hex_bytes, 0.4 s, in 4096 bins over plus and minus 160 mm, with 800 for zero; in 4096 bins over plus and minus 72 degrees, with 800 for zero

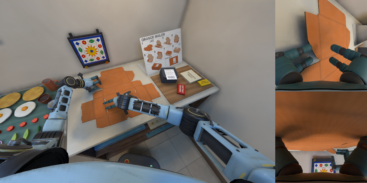R -137 569 374, -34 75 57, -86 0 -51, 112, tips 18 -96 111, 19 95 112, -19 95 113, -19 -94 113. L -305 547 503, 42 68 60, 74 -64 21, 39, tips 19 28 112, 19 -28 112, -19 -28 112, -19 28 113. Base. Head 8 52. Camera 578, 0 79 62, 100 0 0

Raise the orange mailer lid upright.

8027F97FD8008008000007FD8108038008008008008008008008008008ED782884A38A295EAA1D800800800800800800800800800800800800800800800800800
